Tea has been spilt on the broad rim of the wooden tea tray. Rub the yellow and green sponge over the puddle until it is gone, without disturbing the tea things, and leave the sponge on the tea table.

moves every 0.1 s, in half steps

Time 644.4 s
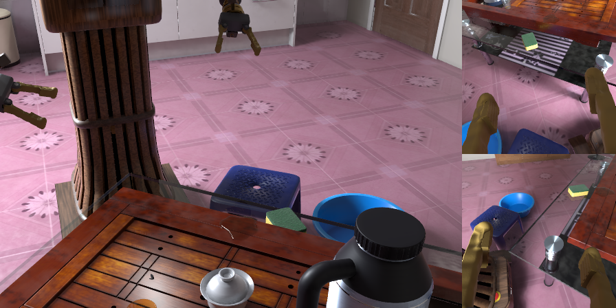C529 R401620524591539514504525403100e326527532 L512609599512551415403488479100e515542713

R500496503 L499498504
R499500502 L498500503
R498506503e520518492 L499506504e532510473
R498516503e519528494 L500516503e532520473
R498526503e519538494 L499528504e532530473
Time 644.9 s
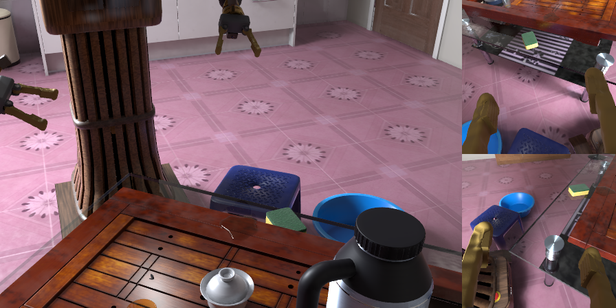C529 R401622524591539514504525403100e326528532 L512611599511551415403487480100e515543713

R499536502e519548494 L499536504e533540472
R499548502e520558492 L499548504e533550472
R499556502e520568492 L500556503e533558472
R498564503e522574494 L500564503e530566472
R498568503e522580494 L500570503e527570473
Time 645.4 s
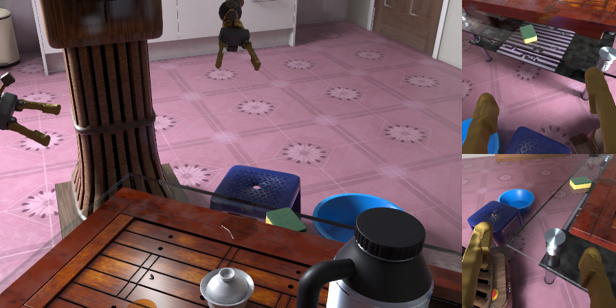C529 R401633524591539514504525403100e326538532 L512622599511551415403487480100e515553712

R499564504e522576494 L499564504e527566473
R500558503e519570494 L499560504e529560474
R500554503e519566494 L499556504e529556474
R499548502e519560494 L499548504e532550473
R499552502e519564494 L499552504e529554474
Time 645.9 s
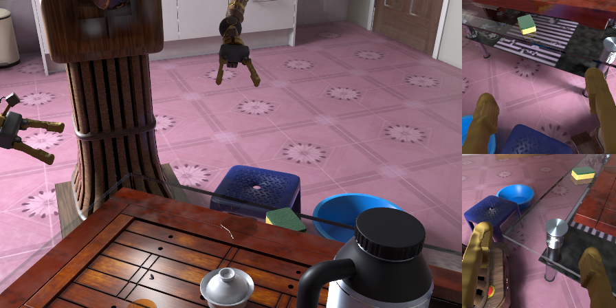C529 R401645524591539514504525403100e326551532 L512634599511551415403487480100e515566712

R498552503e519562494 L498552503e530554475
R498554503e519566494 L500556503e529558474
R499552502e519564494 L500554503e529556474
R499552502e518564496 L499552504e528554476
R499550502e516562495 L498550503e528552476
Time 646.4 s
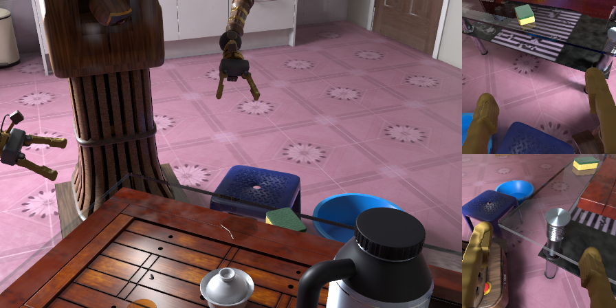C529 R401655524591539514504525403100e327562532 L512644599511551415403487480100e515577712

R499550502e516562495 L498550503e528552476
R499548502e516560495 L499550504e528552476
R499552502e518564496 L500554503e528554476
R498548503e518560496 L500548503e528550476
R498548503e518558496 L500546503e528548476
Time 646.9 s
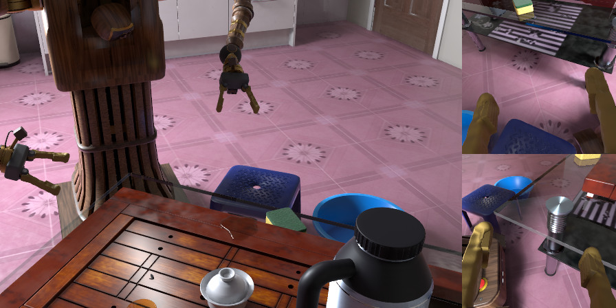C529 R401667524591539514504525403100e326573532 L512656599511551415403487480100e515588712

R499546502e516558495 L499546504e526548477
R499548502e516560495 L498550503e526552477
R500548503e516560495 L498548503e526552477
R499552502e516564495 L499552502e526554477
R499552502e516562495 L500552503e526552477
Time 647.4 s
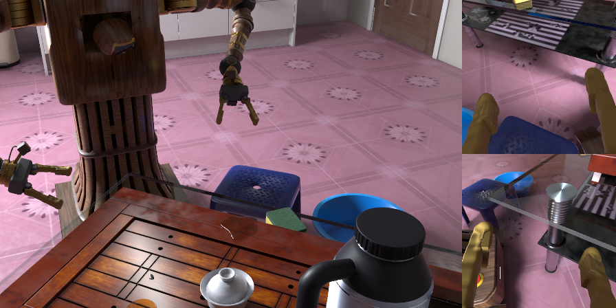C529 R401677524591539514504525403100e327583532 L512666599511551415403487480100e516598712

R499550502e515562496 L500552503e525552479
R500548503e515560496 L500550503e525552479
R499550502e515562496 L499550504e525552479
R499554502e515566496 L499554504e525556479
R499554502e515566496 L500554503e525556479
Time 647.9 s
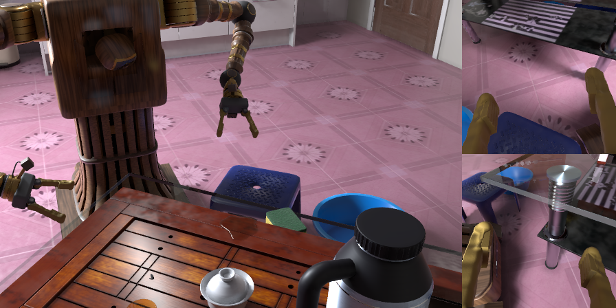C529 R401688524591539514504525403100e327594532 L512677599511551415403487480100e516609712

R500550503e514562495 L499550502e525552479
R499540502e512554497 L499542502e527544480
R498530503e512542497 L499532502e527534480
R498520503e512532497 L500520503e524522480
Le524510480
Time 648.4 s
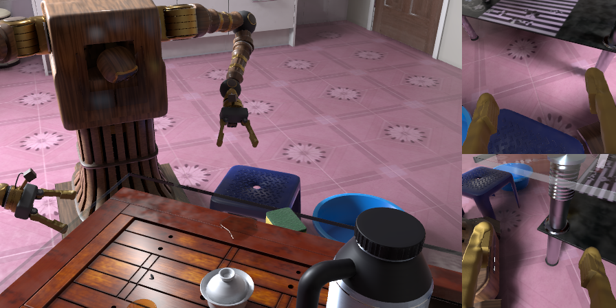C529 R401696525591539514504525403100e326602532 L512684599511551415403487480100e516618711

hold
hold
hold
hold
Le529494477
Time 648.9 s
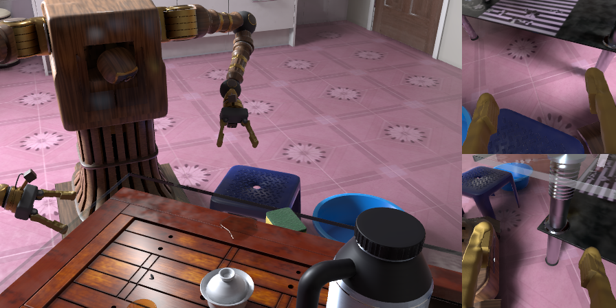C529 R401696525591539514504525403100e326603532 L512685599511551415403487480100e517618711

Le542484466
Le553476454
L500500500e560472447
L502496487e567476435
L509490467501498498500e575482416
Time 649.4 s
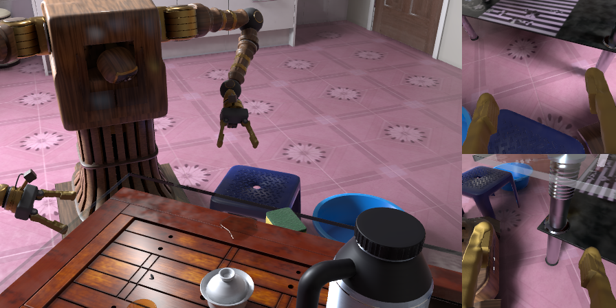C529 R401696525591539514504525403100e326603532 L513685597511551415403487480100e522614707

L516484437e590484390
L521476414501496496500e602476352
L526472396501494496500
L532468385501494496500
L534466379502494494500
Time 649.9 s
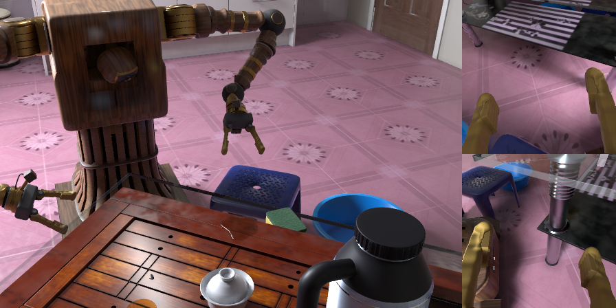C529 R401696525591540514504525403100e326603532 L517680578515551415403489476100e540609681

L533464376502494494500
L530462373502494494500
L527464374502494497500
L527466374502494497500
L527466374502494497500
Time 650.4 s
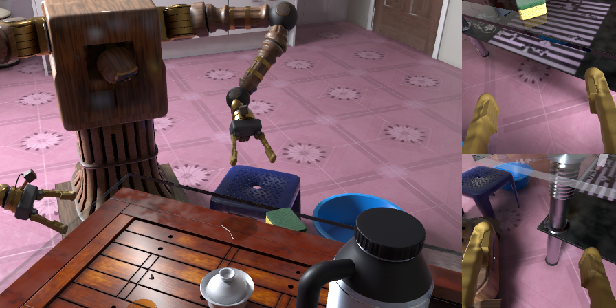C529 R401696525591540514504525403100e326603532 L524674552520552417404493472100e545594646

L527466374501494496500
L529466375501494496500
L529466375501494496500
L529466375504494495500
L529466375502494494500
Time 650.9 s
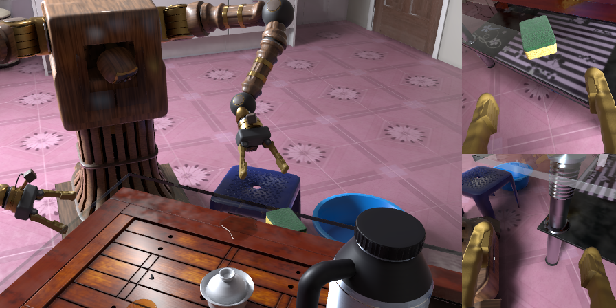C529 R401696525591540514504525403100e326603532 L530667525526553419405496468100e540586624

L529466375502494494500
L528468382501494496500
L527468388502494497500
L523474410e440500412
L517480433500496497500
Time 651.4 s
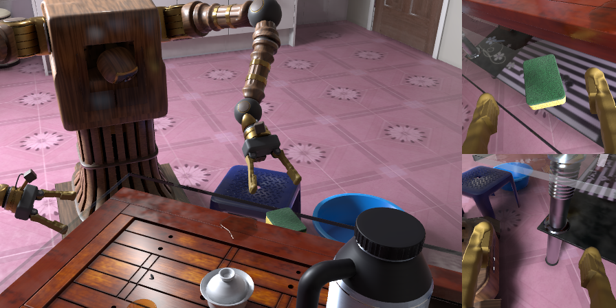C529 R401696525591540514504525403100e326603532 L534662503530553421407499464100e529582606

L510486463500498497500
L506492485
hold
hold
hold
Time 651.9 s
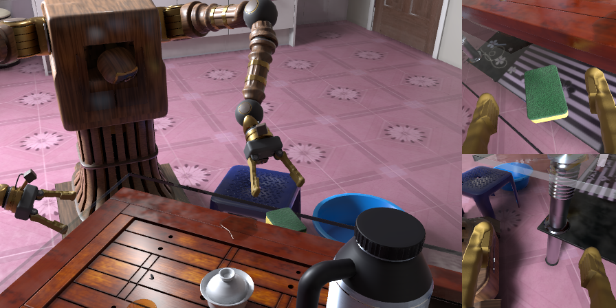C529 R401696525591539514504525403100e326603532 L536660498531553421407500464100e526581602

hold
hold
hold
L500498507
hold
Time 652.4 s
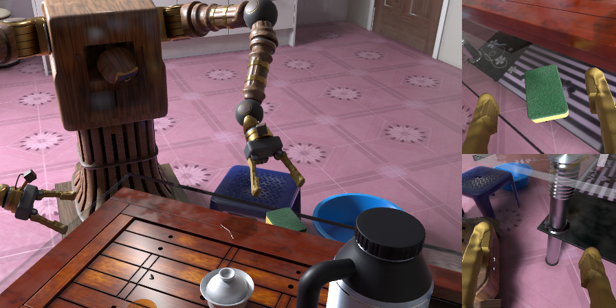C529 R401696525591539514504525403100e326603532 L536661498531553421407500464100e526582602

L501498506
hold
hold
L504512495
L508526486500500500494
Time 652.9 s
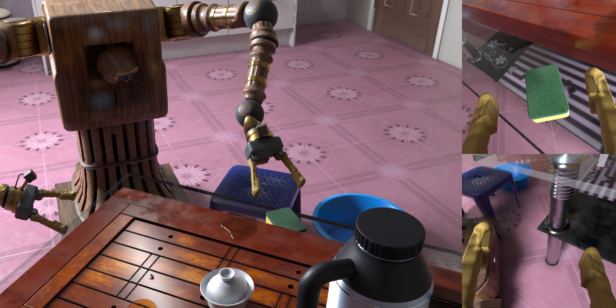C529 R401696525591539514504525403100e326603532 L536661498531552421407500463100e526582602

L512546474
L516560465500500500491
L517566460
L517566463500500500493
L511556471
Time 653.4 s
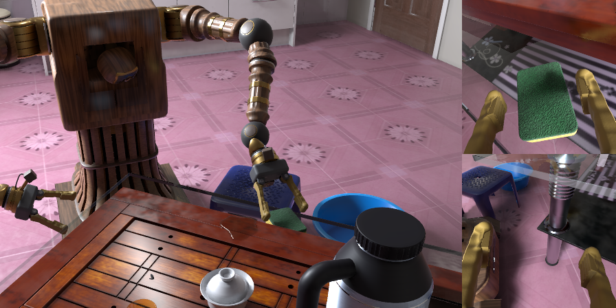C529 R401696525591540514504525403100e326603532 L539672491531553421407500464082e523594595

L509544481
L503526492
hold
hold
L499498504500500500461
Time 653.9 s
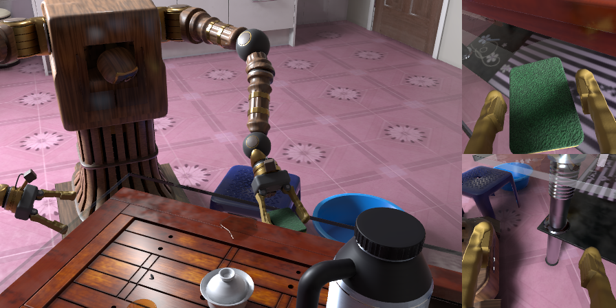C529 R401696525591539514504525403100e326603532 L540678488531553421407500464081e521601593

hold
hold
hold
hold
hold
